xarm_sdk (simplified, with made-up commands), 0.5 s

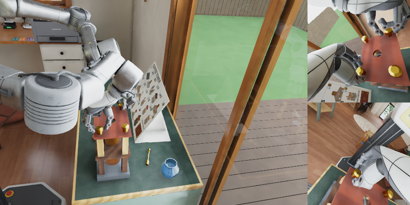R 510 -178 287, 0 0 -100, -100 0 0, 31, tips 15 27 135, 26 74 135, 7 74 135, -11 43 71. L 607 -37 287, 0 0 -100, -50 87 0, 31, tips 15 -27 134, 25 -74 136, 6 -74 136, -11 -43 71. Base. Camera 518 -844 866, 23 79 -57, 97 -21 9
right.set_servo_cartesian([510.4, -178.4, 286.7, -179.8, 0.0, -89.9])
right.set_gripper_position(255)
right.move_thumb(14.6, 26.8, 134.6)
right.move_index(25.7, 74.1, 135.4)
right.move_middle(6.6, 74.0, 134.8)
right.move_ring(-10.9, 43.2, 71.1)
left.set_servo_cartesian([606.8, -37.3, 286.9, -179.9, 0.1, -150.0])
left.set_gripper_position(253)
left.move_thumb(14.7, -27.0, 134.5)
left.move_index(25.5, -73.9, 135.6)
left.move_middle(6.3, -74.2, 135.8)
left.move_ring(-11.0, -43.2, 71.2)
base.move(0.0, 0.0, 0.0)

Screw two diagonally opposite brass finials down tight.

right.set_servo_cartesian([510.8, -178.6, 286.8, -179.9, 0.0, -90.4])
right.set_gripper_position(55)
right.move_thumb(15.3, 32.0, 134.7)
right.move_index(25.3, 68.0, 135.5)
right.move_middle(6.6, 64.9, 135.7)
right.move_ring(-10.9, 43.7, 70.3)
left.set_servo_cartesian([607.0, -37.3, 286.5, -179.9, 0.1, -150.3])
left.set_gripper_position(58)
left.move_thumb(15.6, -31.6, 134.6)
left.move_index(25.5, -65.1, 135.7)
left.move_middle(6.8, -67.0, 135.8)
left.move_ring(-11.0, -43.9, 70.8)
